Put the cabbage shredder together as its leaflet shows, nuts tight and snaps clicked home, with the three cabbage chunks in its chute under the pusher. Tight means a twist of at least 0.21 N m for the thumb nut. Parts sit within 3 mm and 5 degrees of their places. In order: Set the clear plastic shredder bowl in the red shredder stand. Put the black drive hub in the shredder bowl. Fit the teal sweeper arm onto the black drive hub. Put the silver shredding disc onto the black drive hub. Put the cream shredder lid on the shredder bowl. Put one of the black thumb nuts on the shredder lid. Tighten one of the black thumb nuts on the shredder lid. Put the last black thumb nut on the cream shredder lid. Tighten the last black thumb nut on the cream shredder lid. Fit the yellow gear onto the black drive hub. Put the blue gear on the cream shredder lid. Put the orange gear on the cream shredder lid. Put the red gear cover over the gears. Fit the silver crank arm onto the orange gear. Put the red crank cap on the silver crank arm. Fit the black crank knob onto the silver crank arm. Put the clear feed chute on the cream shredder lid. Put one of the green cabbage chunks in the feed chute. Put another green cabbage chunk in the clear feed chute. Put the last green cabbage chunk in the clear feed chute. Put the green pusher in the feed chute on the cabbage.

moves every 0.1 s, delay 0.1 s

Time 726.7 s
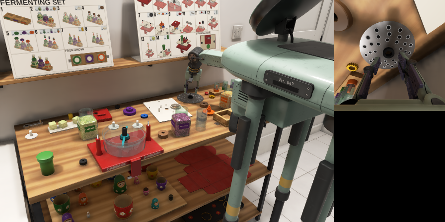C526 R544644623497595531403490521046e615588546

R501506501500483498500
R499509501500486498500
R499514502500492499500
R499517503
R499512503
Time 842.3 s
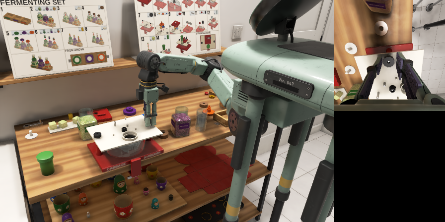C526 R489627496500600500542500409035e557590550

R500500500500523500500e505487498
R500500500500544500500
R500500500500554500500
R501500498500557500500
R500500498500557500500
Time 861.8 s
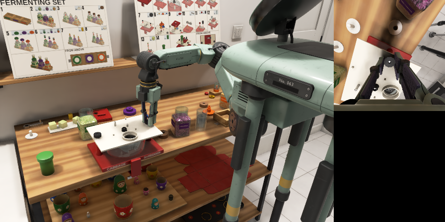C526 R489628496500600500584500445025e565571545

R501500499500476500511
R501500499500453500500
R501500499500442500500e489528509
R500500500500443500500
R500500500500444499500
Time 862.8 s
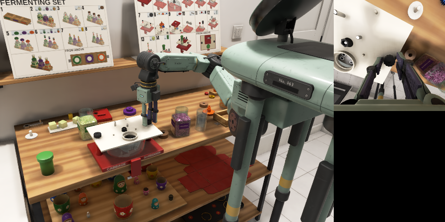C526 R489628496500600500540500592036e560585550

R500500500500443500500e499501500
R500500500500443500500e501499500
R500500500500442500500e500501500
R500500500500442500500e502495499
R500500500500443500500e499501500
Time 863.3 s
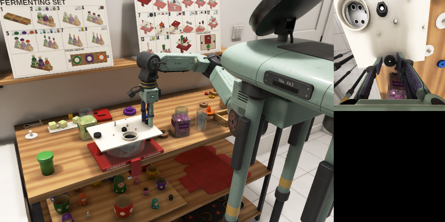C526 R489628496500600500451500587036e560585550

R500500500500443500500e501498500
R500500500500443500500e499504501
R500500500500443500500e500498499
R500500500500442500500e498503500
R500500500500443500500e502497500
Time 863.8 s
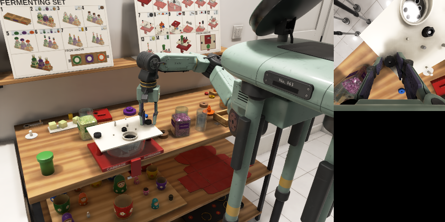C526 R489628496500600500400500494036e559585549

R500500500500442500500e499503501
R500500500500443500500e501498500
R500500500500442500500e499502500
R500500501500443500500e501497499
R500500500500442500500e498503500
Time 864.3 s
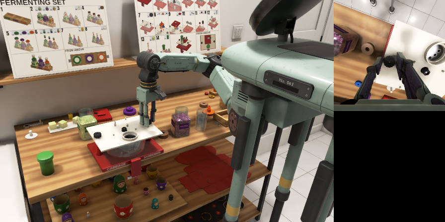C526 R489628496500600500454500411036e560585550

R500500500500444500500e500498499
R500500499500442500500e497504500
R500500500500446500500
R500500500500465500500
R500501501500486500500
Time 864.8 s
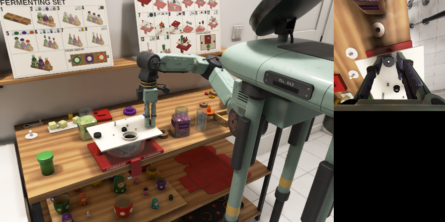C526 R489628496500600500540500408036e558589550

R500500500
hold
R500500500501504500464
R500500500500523500500
R500500500500543500500
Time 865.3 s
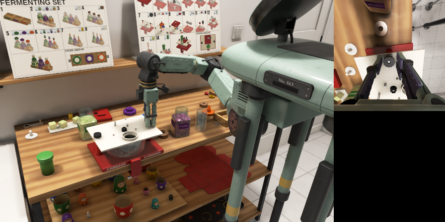C526 R489628496500600500537500407035e558589550

R500500500500554500500e510475495
R500500500500557500500
R501500499500559500500
R501500500500557500500e506488497
R501500500500557500500e502496499
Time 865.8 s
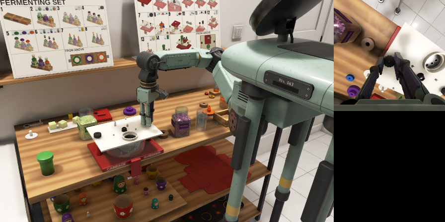C526 R489628496500600500444500417025e562578548

R501500500500557500500e500502501
R501500500500557500500e501498499
R501500500500557500500e501499500
R501500500500557500500e500502501
R501500500500554500500e500502501
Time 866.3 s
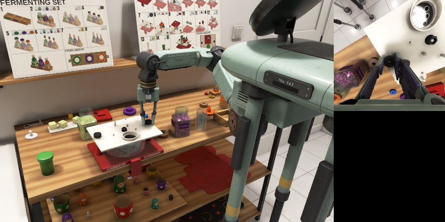C526 R489628496500600500400500503025e563576547

R501500500500543500500
R501500500500529500500e499502500
R501500500500520500500e497509503
R501500500500519500500
R501500500500519500500
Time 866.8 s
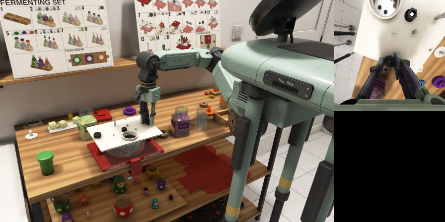C526 R489628496500600500423500563025e562577548

R501500500500521500500
R501500500500534500500e500501500
R501500500500547500500e499504501
R501500499500555500500e499504501
R501500499500558500500e501498499
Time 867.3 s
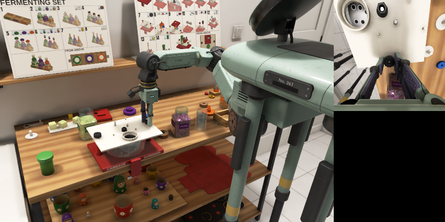C526 R489628496500600500469500595025e563576547

R501500499500557500500e500500500
R501500499500556500500e499502501
R501500499500557500500e500501501
R501500499500558500500e499504501
R501500499500558500500e501498499
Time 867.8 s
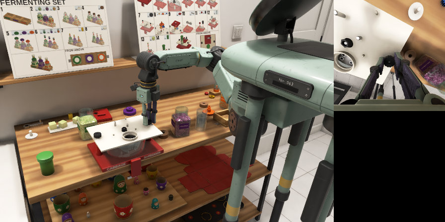C526 R489628496500600500565500576025e563576547

R500500500500493500500e500499500
hold
hold
hold
hold
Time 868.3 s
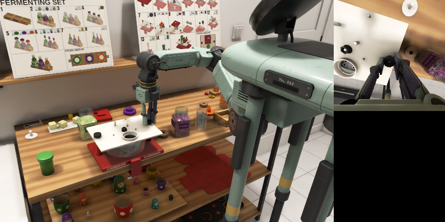C526 R489628496500600500568500573025e563576547

R500500500500516500500e500499499
R500500500500530500500e499503501
R500500500500525500500
hold
hold
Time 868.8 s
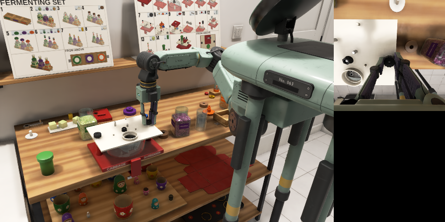C526 R489628496500600500586500551025e563577547

hold
R500500500500509500500
R500500500500516500500
R500500500500513500500
R500500500500506500500
hold
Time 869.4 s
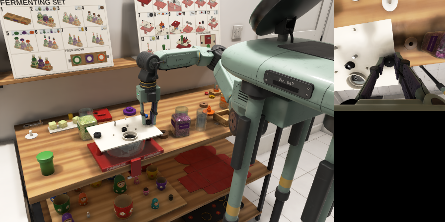C526 R489628496500600500593500538025e563575547

hold
R500500500500501500512
hold
hold
hold
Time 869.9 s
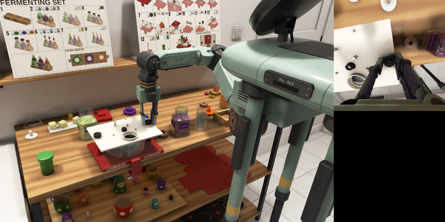C526 R489628496500600500593500536033e564574547

hold
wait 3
R500488500
R499477499e499494497
R496472497500499500500
R490477493500498500500
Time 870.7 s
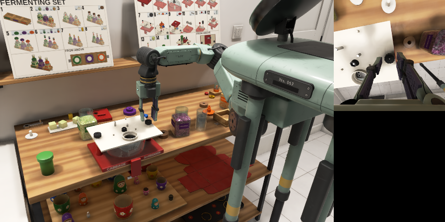C526 R488621496500600500593500537037e563572545

R478485485500494500500
R465492477500491500500
R457497472500489500500
R455500470500488500500
R454503469500487501500e450506474
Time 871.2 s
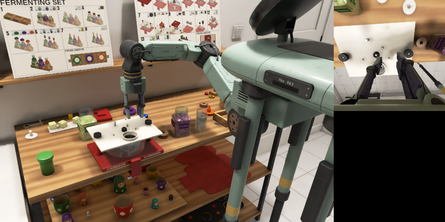C526 R473616486500600500587500549037e548570539

R455505469500488501500e453509473
R455509470500488501500
R456511471500488501500
R460514474500489501500
R468515479500491501500
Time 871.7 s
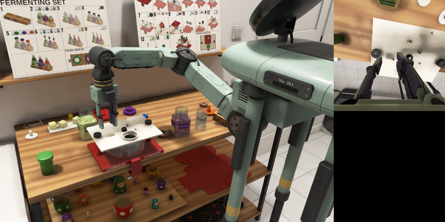C526 R449620471501600500575499567037e523573525

R482515488
R493514496
R499513501
R500511501500500501500
R500507500
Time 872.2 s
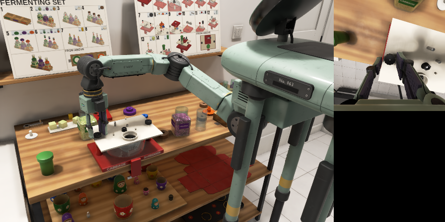C526 R443627467500600500571500571037e516578519

hold
hold
hold
R500500500500500500463
hold
hold
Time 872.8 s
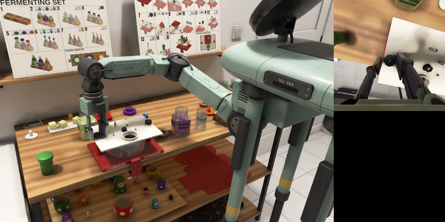C526 R443628467500600500571500571035e516578520

hold
hold
hold
hold
hold
